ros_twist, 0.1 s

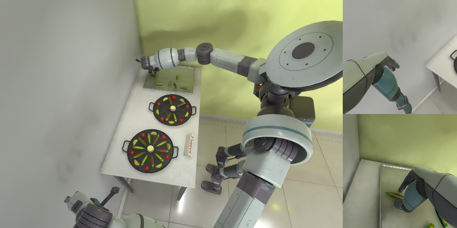R 890 -415 891, 11 -4 -99, -27 -96 1, 15, tips 21 33 153, 23 83 155, 9 55 93. L 639 659 1150, 0 0 -100, -100 0 0, 119, tips 21 13 152, 30 -130 154, 6 -130 154. Base. Camera 333 611 1925, 19 -54 -82, -93 -37 3

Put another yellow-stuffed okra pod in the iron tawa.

right_twist: {linear: {x: 0.000, y: 0.002, z: -0.026}, angular: {x: 0.00, y: 0.00, z: 0.00}}
right_gripper: {position: 0.015}
right_thumb: {thumb_x: 0.000, thumb_y: 0.000, thumb_z: 0.000}
right_index: {index_x: 0.000, index_y: 0.000, index_z: 0.000}
right_middle: {middle_x: 0.000, middle_y: 0.000, middle_z: 0.000}
left_twist: {linear: {x: 0.000, y: 0.000, z: 0.000}, angular: {x: 0.00, y: 0.00, z: 0.00}}
left_gripper: {position: 0.119}
left_thumb: {thumb_x: 0.000, thumb_y: 0.000, thumb_z: 0.000}
left_index: {index_x: 0.000, index_y: 0.000, index_z: 0.000}
left_middle: {middle_x: 0.000, middle_y: 0.000, middle_z: 0.000}
cmd_vel: {linear: {x: 0.000, y: 0.000}, angular: {z: 0.00}}
